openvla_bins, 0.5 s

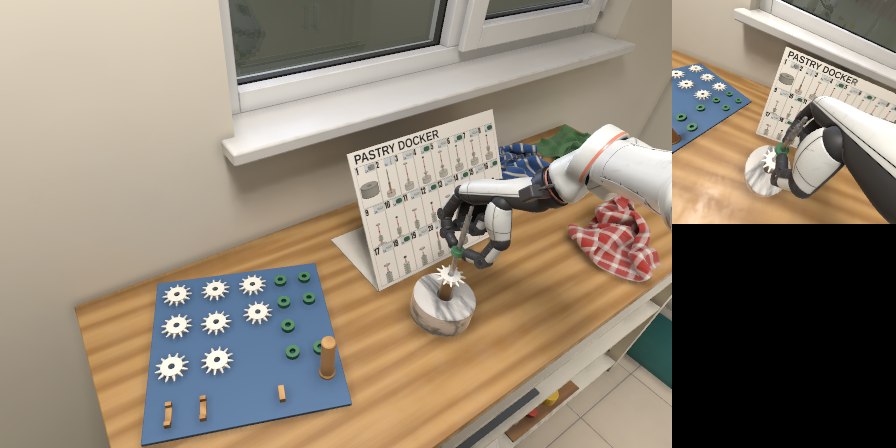R 224 55 810, -26 82 51, -47 -56 68, 9, tips 25 44 154, 25 86 156, 9 64 89, -14 60 80, -31 59 73. Base. Camera 725, 4 -76 -65

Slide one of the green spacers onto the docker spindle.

126 157 152 126 128 129 11 127 126 129 127 131 129 128 128 128 128 129 127 128 128 128 128 128 128
